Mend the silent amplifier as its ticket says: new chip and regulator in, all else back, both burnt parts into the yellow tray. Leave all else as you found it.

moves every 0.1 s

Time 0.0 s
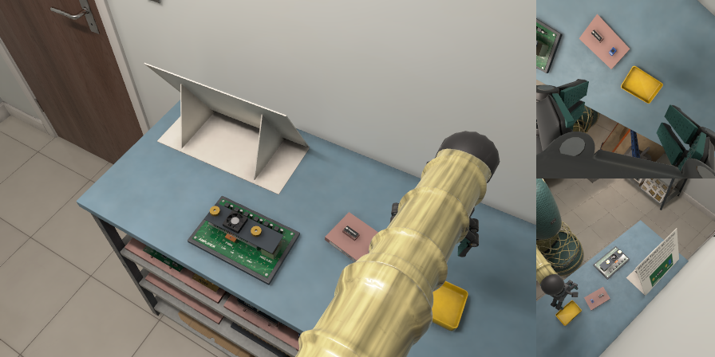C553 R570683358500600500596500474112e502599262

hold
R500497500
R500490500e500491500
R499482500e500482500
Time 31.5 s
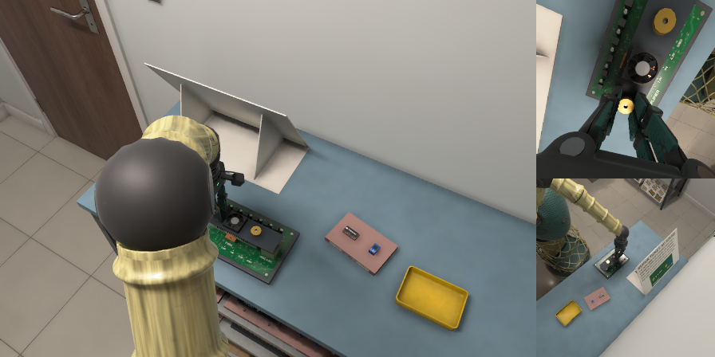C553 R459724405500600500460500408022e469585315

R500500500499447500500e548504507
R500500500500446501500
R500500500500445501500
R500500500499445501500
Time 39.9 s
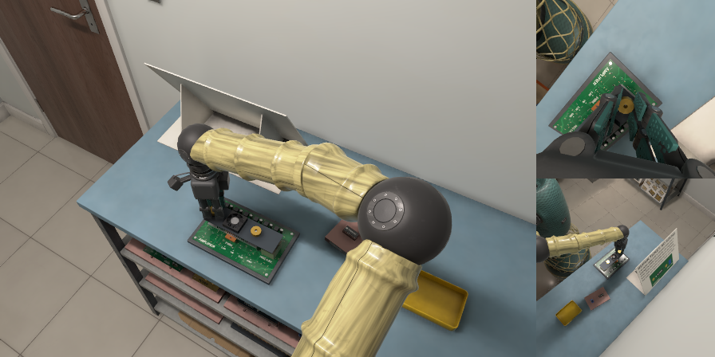C553 R459723405500600500505500600021e539619328

R499500500500445501500e519524506
R499500500500445501500
R499500500499446500500e514523506
R499500500500447500500
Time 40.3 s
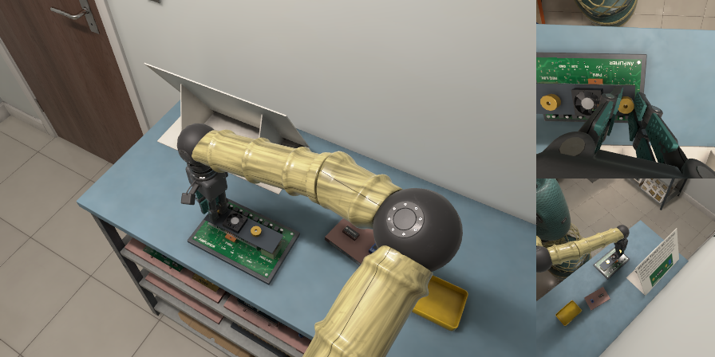C553 R459723405501600500423501564021e546629330

R499500500500447501500e513521504
R499499500499447501500
R499499500499448500500e509519504
R499498500500448500500
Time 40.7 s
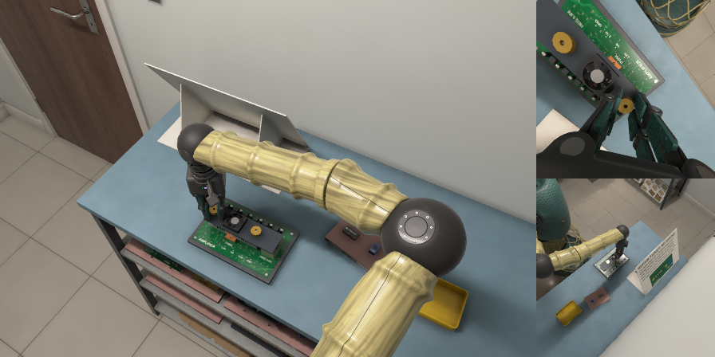C553 R459723405501600500400501490021e550637332

R499498500500449501500e508517503
R499499500499464501500
R500500500500484500500
hold
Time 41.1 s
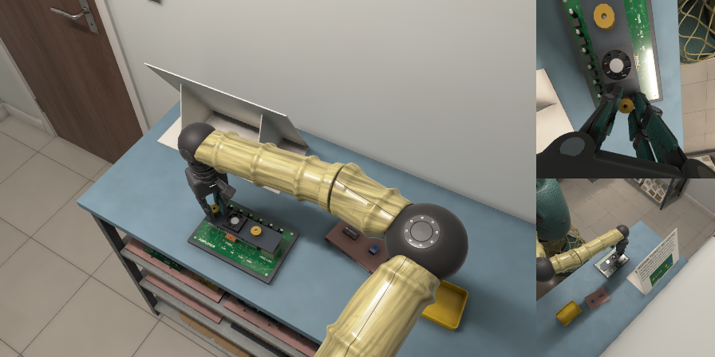C553 R459723405500600500414500450021e553642333

hold
R497491501500504500500
R492484504500510500500
R479487511500522500500e478489511
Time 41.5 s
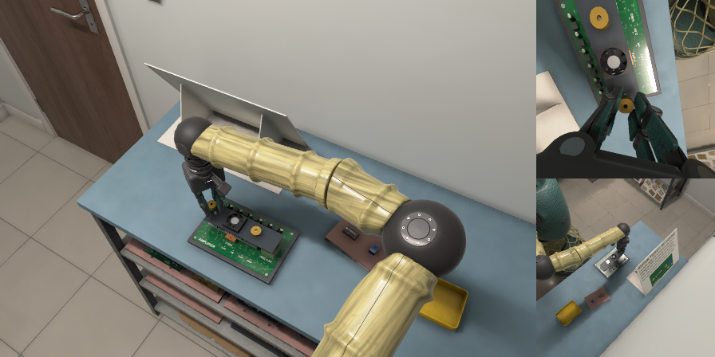C553 R458719406500600500410500456021e551639333

R467498518500534500500e467491519
R463508522500543500500e460490521
R465512521500548500500e458490520
R467511518501550500500e460490517
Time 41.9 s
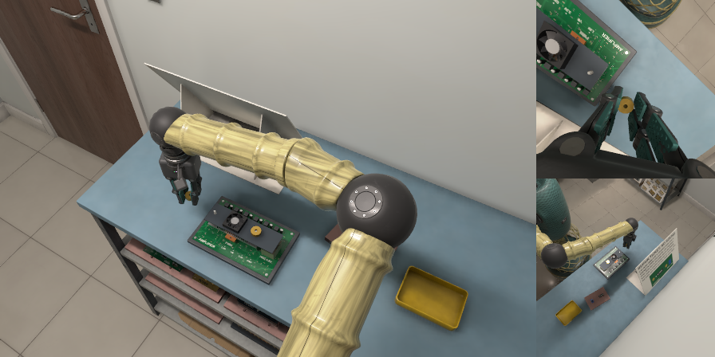C553 R442722416500600499403500524021e535635342

R468512518501550500500e460490515
R469512518501550500500e459491513
R470512518501550500500e458492512
R468512518501550500500e456493512
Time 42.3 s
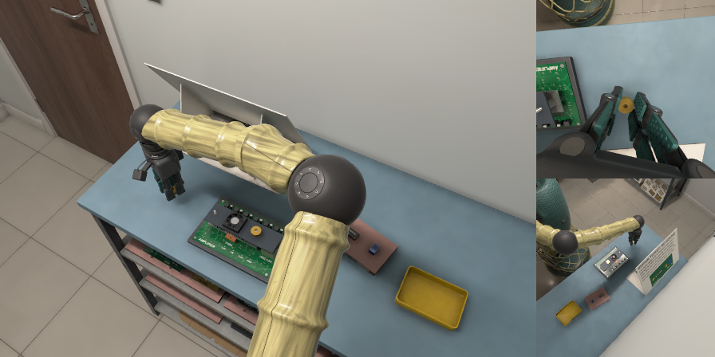C553 R428727424500600500446500584021e517632348

R466514519501550500500e453496512
R465518520501547500500e451501513
R466520520501542500500e453505512
R476519514501528500500e466507510
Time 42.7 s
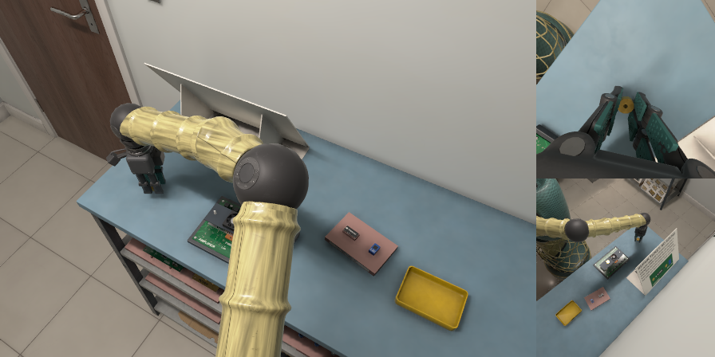C553 R415734432500600499504501600021e496632354

R486517508501515500500e481508507
R495511504
R499506501
R500502500
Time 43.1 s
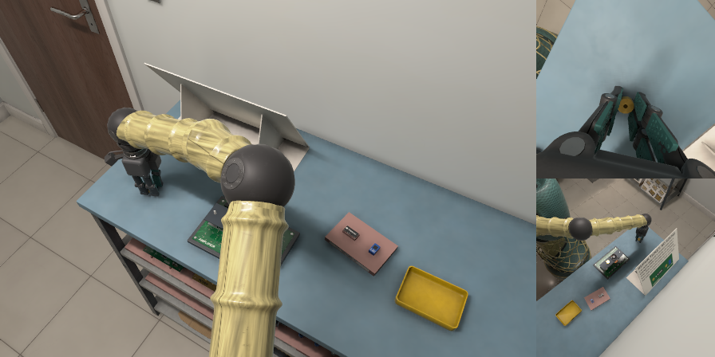C553 R412739434500600500517500599021e491635357

hold
hold
R500500500500500500511
hold
hold
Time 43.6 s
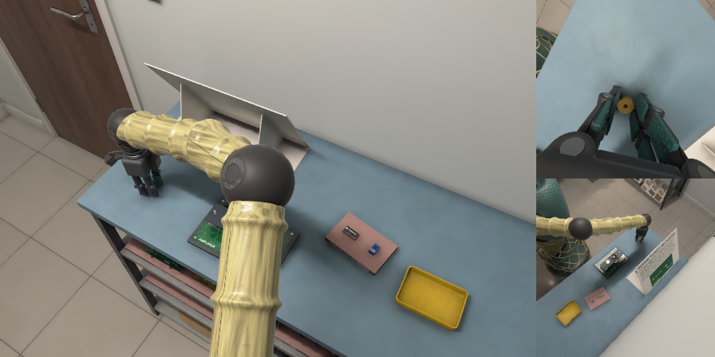C553 R411739434500600500517500599026e491635357

hold
hold
hold
R500488499500502500500
R502476498500504500504
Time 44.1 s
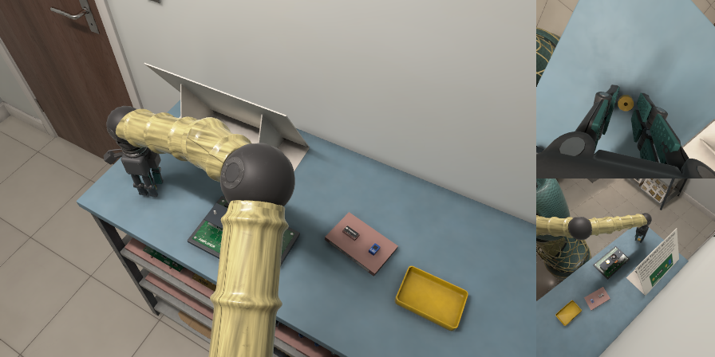C553 R412736434500600500519500598032e491634356

R511467493500511500500
R522466487500519500500
R535473481500526500500e525468476
R542483476500531500500e529469474
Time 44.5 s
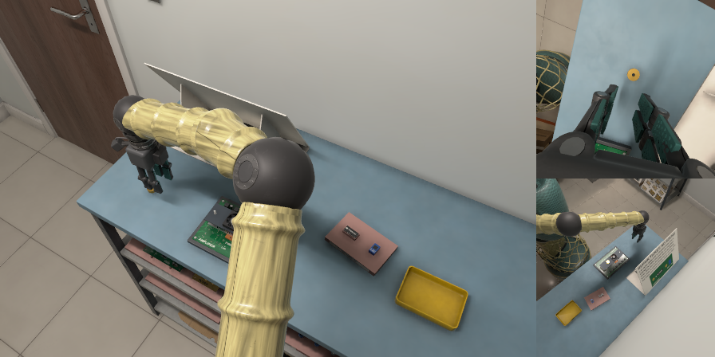C553 R423724428500600501549499587036e497621348

R545490474499535500500e527469471
R546493473499537500500e523469470
R547495473499539499500e520469468
R547495473499540499500e516469467
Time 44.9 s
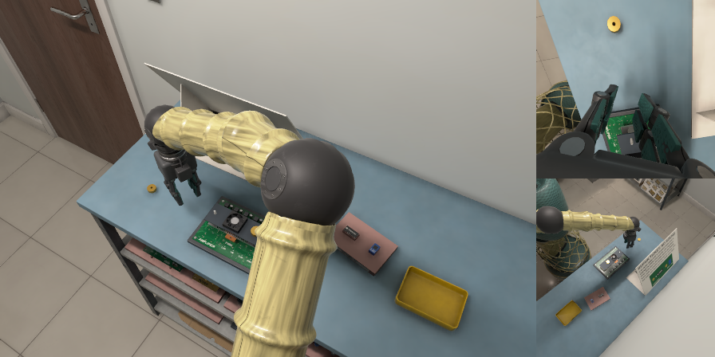C553 R443721415500600501588500548036e508607334

R547495473499540500500e513471466
R547495473500540500500e511472465
R547495473500539499500e510474465
R546495473499536499500
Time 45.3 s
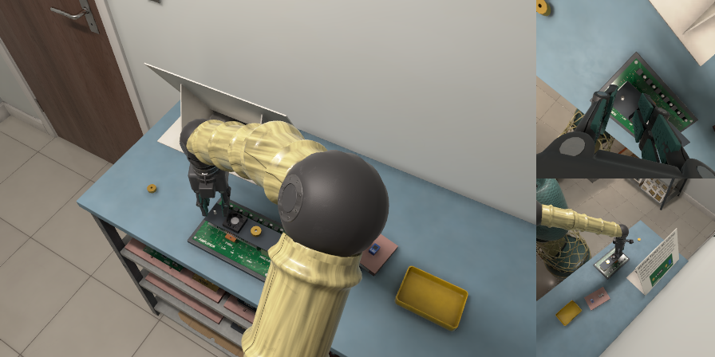C553 R463719403499600501600501490036e513595318

R546495474499532499500
R545496475499529499500
R539498477500521500500e510487474
R531501481500514500500e512492481
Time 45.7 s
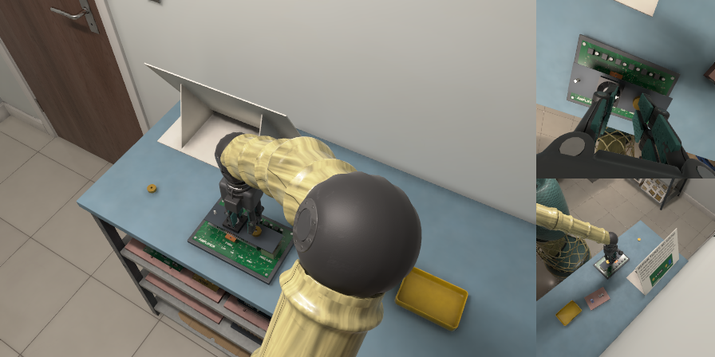C553 R481718392499600501589501454036e517587305

R520503489499507499500e507497490
R510504495
R503503498
hold
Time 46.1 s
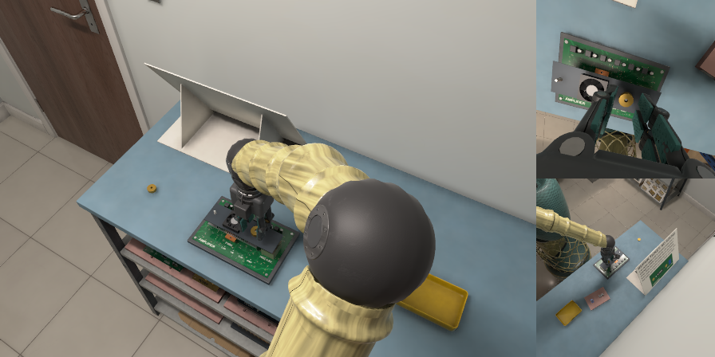C553 R485719390500600500587500450036e519586302

R500500500500500500500
hold
hold
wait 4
R500506499
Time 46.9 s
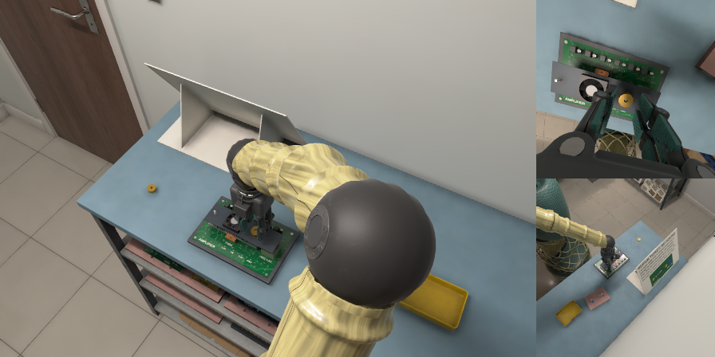C553 R485719390500600500587500450036e519586302

R500511499
R499511500
R499508501
R500505500
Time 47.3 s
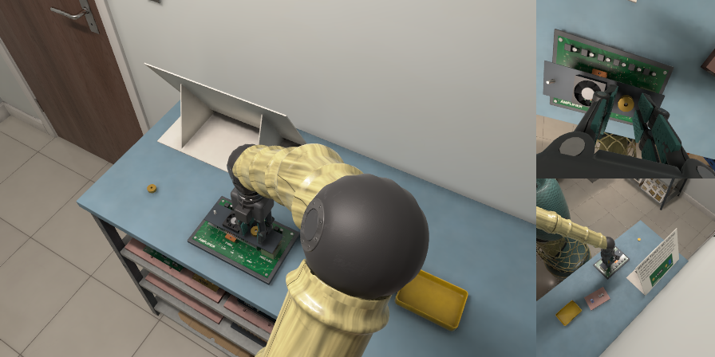C553 R485723390500600500587500450036e518587304

hold
hold
R499500500500500500480
hold
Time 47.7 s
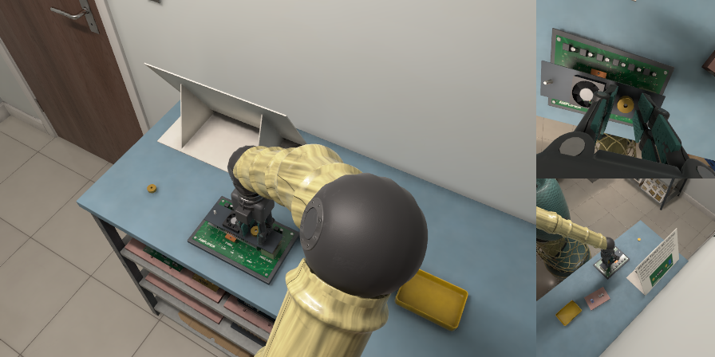C553 R485724390500600500587500450034e518588305

hold
hold
hold
hold
R499500500500478500500
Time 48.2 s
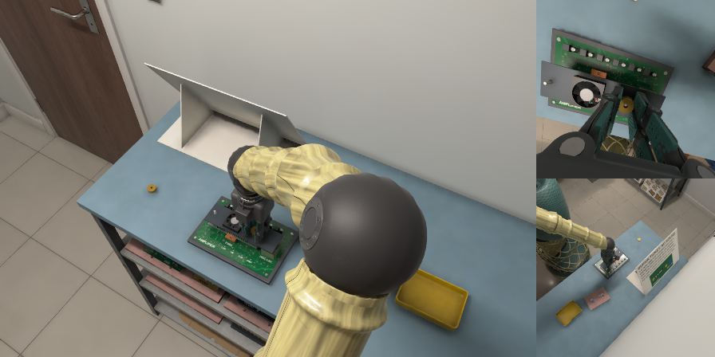C553 R485724390500600500589500454021e518588305

R500500500500455500500e538518502
R500500500500447501500
R500500500499447501500e544525503
R499500500499447501500
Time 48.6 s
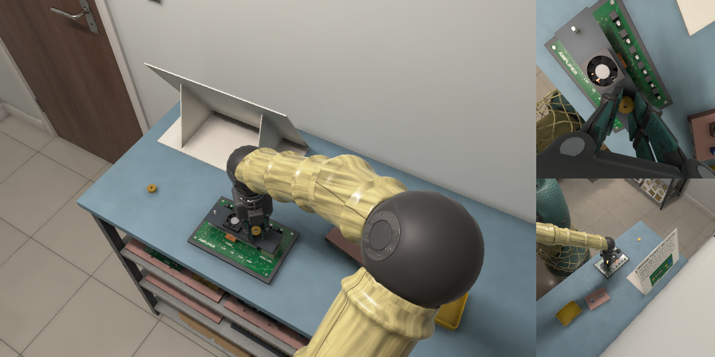C553 R485724390501600500595499530021e534596306

R499500500500447501500e538528503
R499500500500446501500
R499500500499447501500
R499500500499447501500e531528504
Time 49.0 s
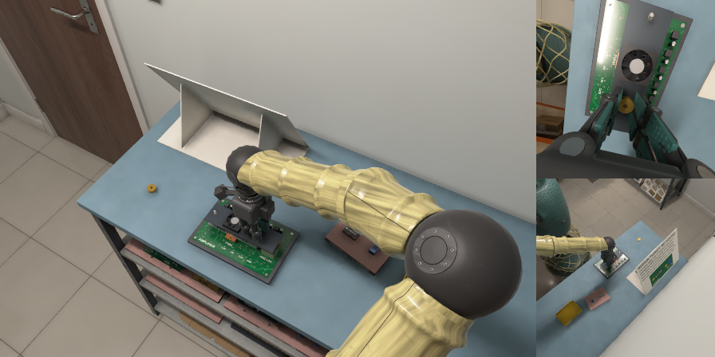C553 R485724390501600500553499585021e548607307

R499500500499447501500
R499500500499447502500
R499500500499447501500e523526502
R499500500500447501500
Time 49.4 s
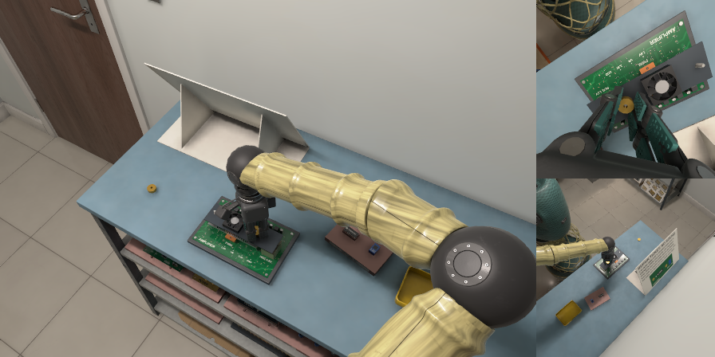C553 R485724390501600500466500594021e558617308

R499500500499447501500e518524503
R499500500499447501500
R499500499499447501500e515521503
R499500499500447501500
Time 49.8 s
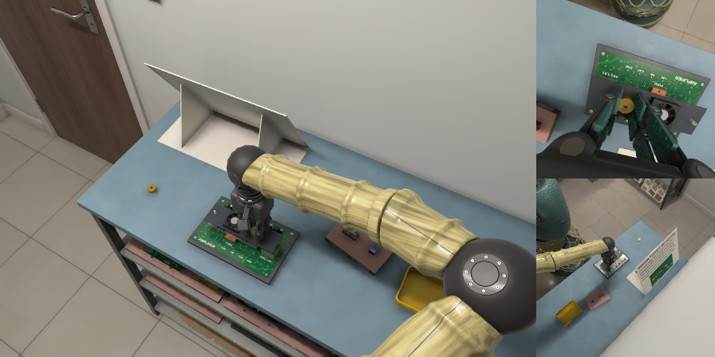C553 R485724390501600500409500541021e565627309

R499500499500447501500e512520503
R499500500499448501500
R499500500499451501500e509517502
R499500500500469500500
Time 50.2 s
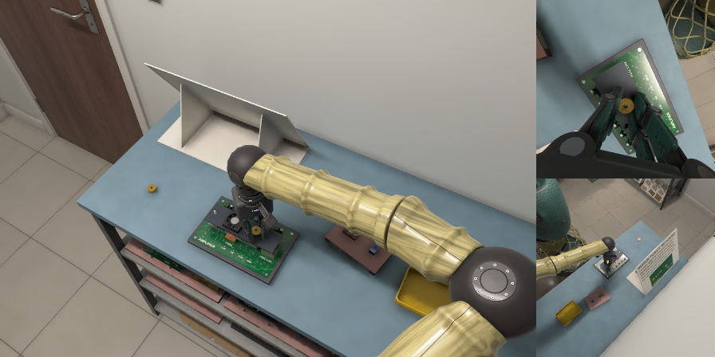C553 R485724390500600500405500469021e569634310

R499500499500489500500
hold
hold
R499500500500509500510
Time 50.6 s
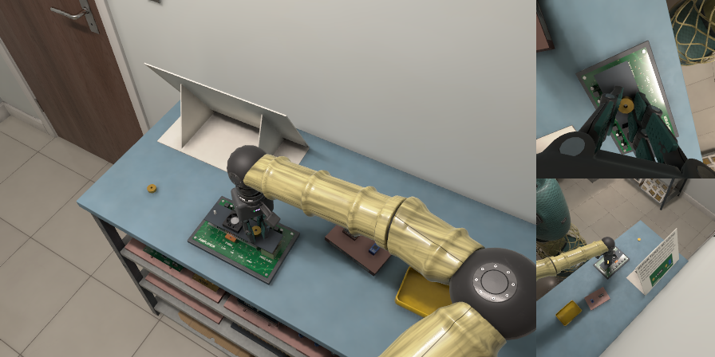C553 R485724390500600500406500465021e569635310

R499500500500520500508e498496499
R499499500500534500500
R500499500500546500500e493486497
R500499500501552500500
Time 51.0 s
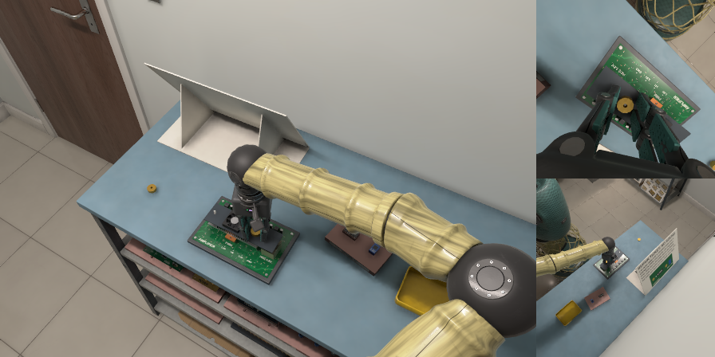C553 R485724390500600500403500523029e567631310

R500500499501553500500e490482497
R499499499500552500500
R499500500500553500500e487481498
R500500501500553499500
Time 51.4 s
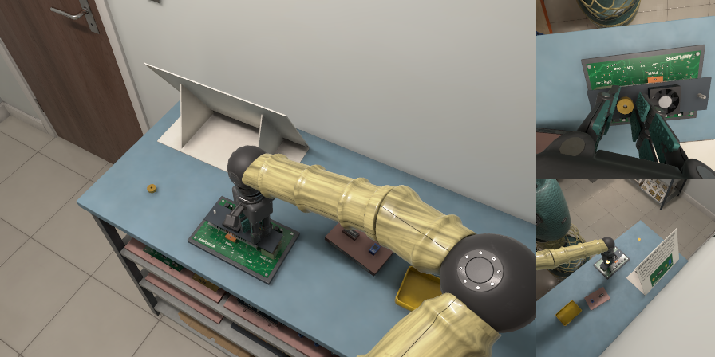C553 R485724390500600500448500586029e562623308

R500499500500554499500e484479497
R500499499500555500500
R499500500501555500500e480477496
R499499500500555499500
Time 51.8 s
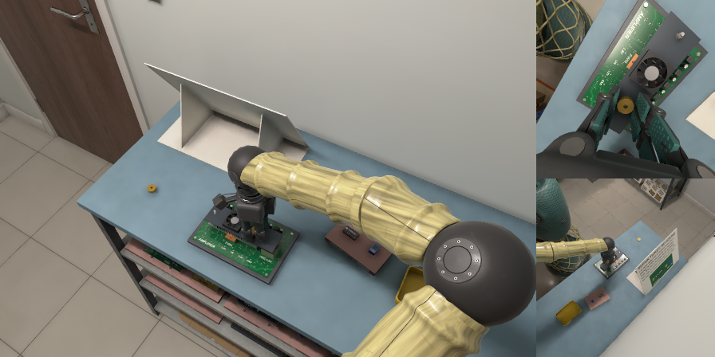C553 R485724390500600500518500598029e554613307

R499499500500556499500e474474497
R500499500500557500500
R500500499500557500500
R500500500500557499500e465472496
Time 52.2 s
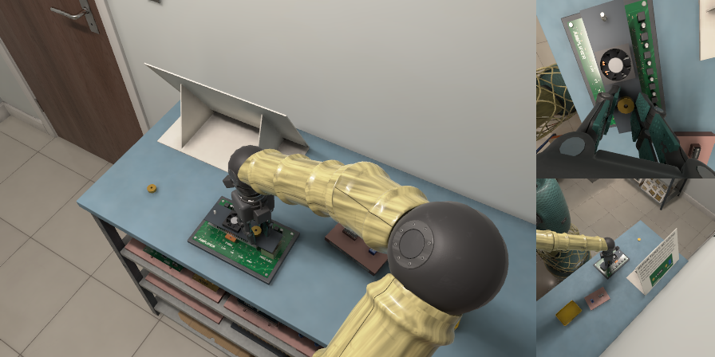C553 R485724390500600500591500541029e542601306

R499499500500557499500
R500499500500558499500e459474497
R500499499501558499500
R499500499501558499500e454477497
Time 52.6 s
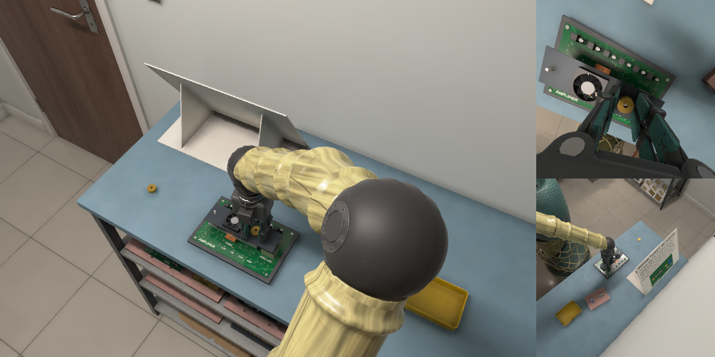C553 R485724390500600500590500456029e523590305

R499500500500557500500
R500500500500557500500
R501500500500558500500
R499499500500557499500e450489500
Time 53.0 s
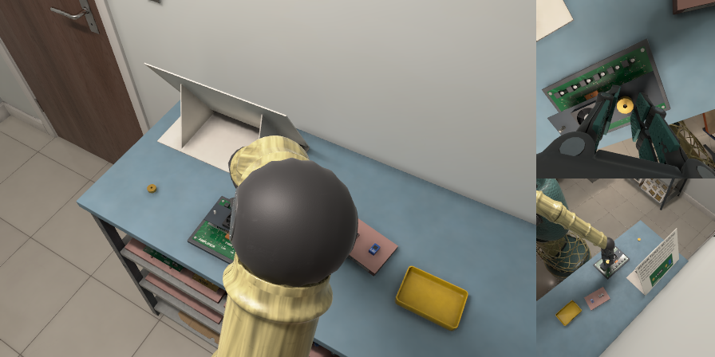C553 R485724390500600500523500403029e502582305

R499499500500557499500
R500500500500558500500
R500500500500558500500e449497501
R500499500500550499500
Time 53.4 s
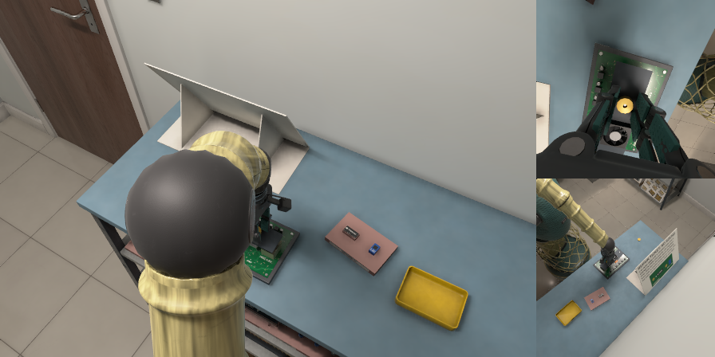C553 R485724390500600500441500419029e480580306

R500500500500528499500
R500500500
hold
hold
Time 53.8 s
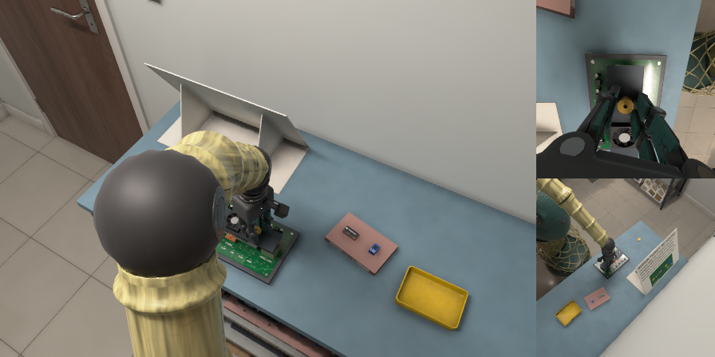C553 R485724390500600500429500429029e472580306

R499500500500497500490
R499500500500492500500
R500500499500475500500e526499499
R500500499500456500500
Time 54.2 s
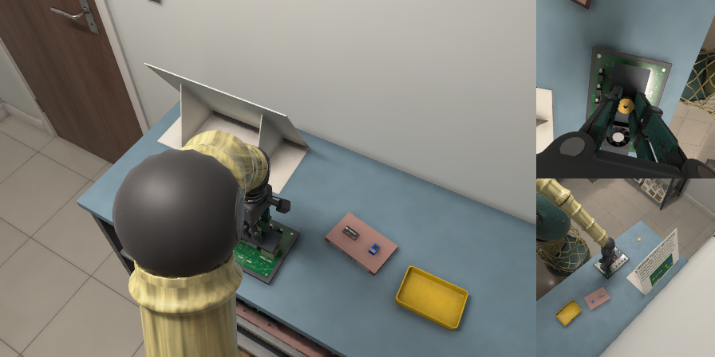C553 R485724390501600500451500413022e477580306

R500500499500446501500
R499500499499444501500e554505499
R499500499499445501500
R499500499499445501500
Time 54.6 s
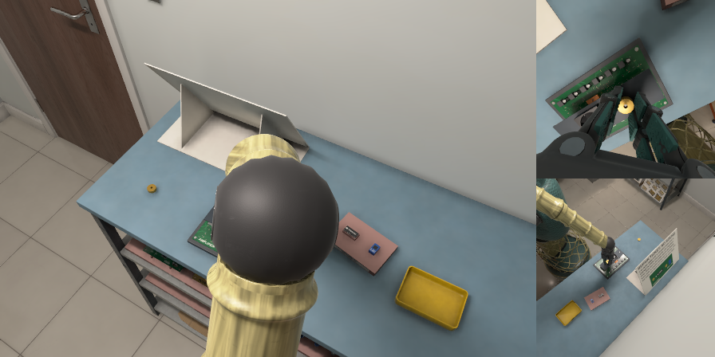C553 R485724390501600500521500402021e497581305

R499500499499445501500e555514500
R499499499499445502500
R500499499499445502500
R499499499499444501500e551522502
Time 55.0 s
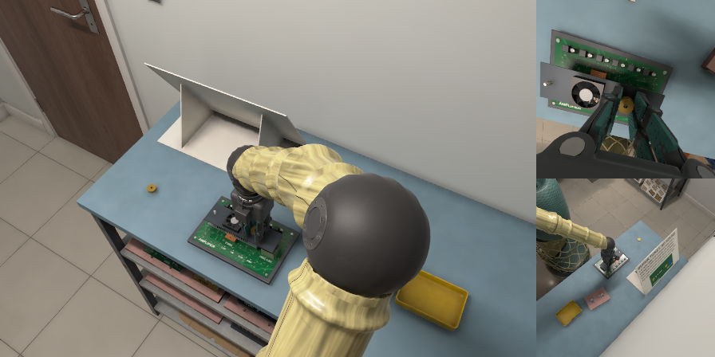C553 R485724390501600500591499458021e519588305

R499499499500445501500
R499499500500444501500
R499499500499445501500e543528504
R499500500499445501500
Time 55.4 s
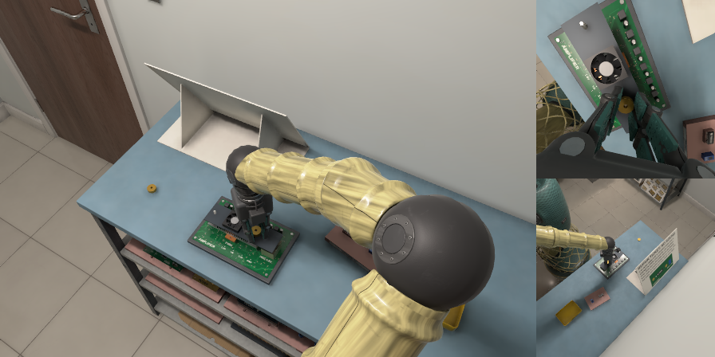C553 R485724390501600500592499539021e537598306

R499500500499445501500e537529503
R499500500500445501500
R499500500499446501500
R499500500499446501500e528528504
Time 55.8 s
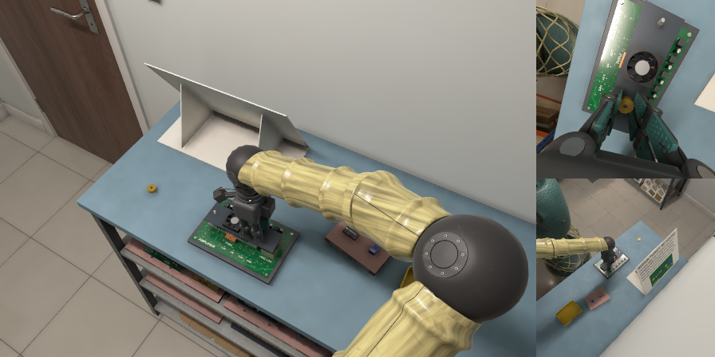C553 R485724390501600500533500594021e551609307

R499500500499445501500
R499500500500445501500
R499500500500445501500e521525503
R499500500499446501500
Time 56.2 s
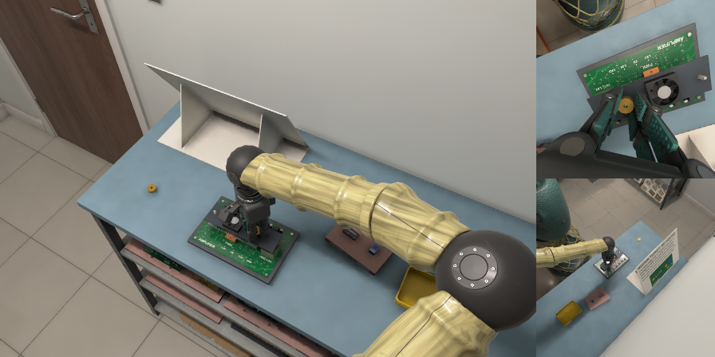C553 R485724390501600500452500588021e560620308

R499500500499447501500e516523503
R499500500499447501500
R499500500500448501500e513520502
R499500500500448501500
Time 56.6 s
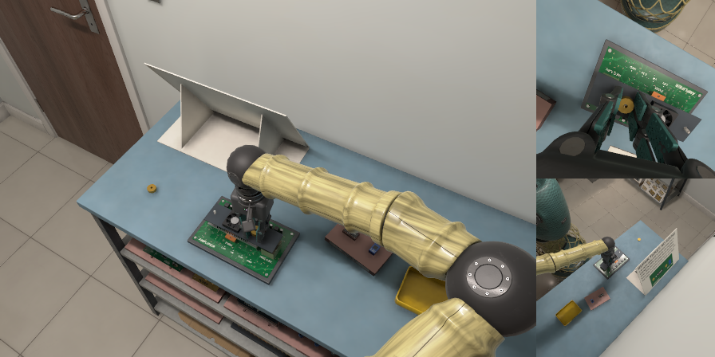C553 R485724390500600500407500536021e566629309

R499500500499448501500e511519503
R499500500499449500500
R499500500500463500500
hold
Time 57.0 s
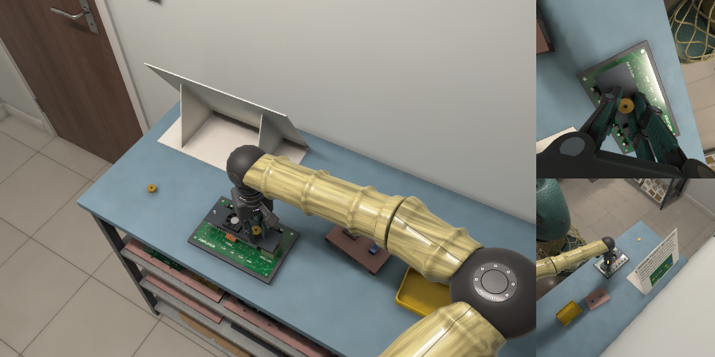C553 R485724390501600500406501466021e569635310

R499500500500497501500
hold
hold
R499499500500509500508e500500500
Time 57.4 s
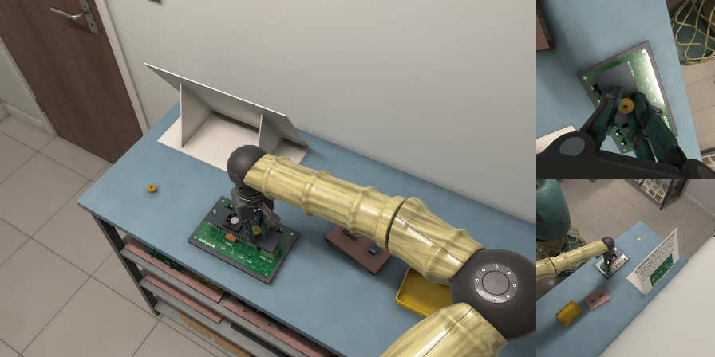C553 R485724390500600500406500467021e570635310

R499499500500520500500
R500500500500534500500
R500500500500546500500e493486497
R499499499500551500500
